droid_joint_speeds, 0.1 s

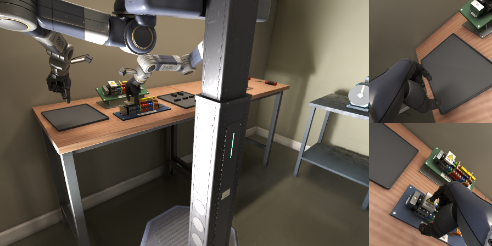R joints -1 60 -90 103 20 -102 96, 383 80 902, 6 1 -100, 100 -1 6, 37, tips 15 10 124, 14 81 124, 6 44 74, -10 40 66, -22 39 59. L joints 85 101 -111 112 66 -35 42, 443 357 949, 1 0 -100, -100 0 -1, 28, tips 15 -17 125, 15 -77 125, 6 -43 74, -10 -40 66, -21 -39 59. Torso joints 591. Base. Camera -579 570 1235, 70 -60 -39, -65 -76 3

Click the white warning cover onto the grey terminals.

[-0.04, 0.15, 0.10, 0.11, 0.15, -0.16, 0.02, 0.60, 0.000, 0.000, 0.000, 0.011, 0.007, 0.010, 0.000, 0.000, 0.000, 0.000, 0.000, 0.000, 0.000, 0.000, 0.000, 0.02, 0.00, 0.00, 0.03, -0.02, 0.00, 0.02, 0.70, 0.000, 0.000, 0.000, 0.000, 0.000, 0.000, 0.000, 0.000, 0.000, 0.000, 0.000, 0.000, 0.000, 0.000, 0.000, 0.002, 0.000, 0.000, 0.00]
